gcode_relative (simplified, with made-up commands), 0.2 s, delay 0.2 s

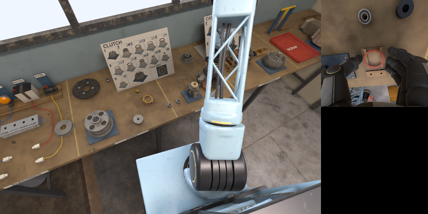R 584 -307 25, 1 0 -100, -3 -100 0, 68, tips 0 -47 176, 30 45 178, 0 45 178, -30 45 178. Camera 6 184 835, 51 -15 -85, -28 -96 0

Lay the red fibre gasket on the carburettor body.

G91 G1 X0.0 Y0.0 Z0.0 A0.0 B0.0 C0.0 S56.1
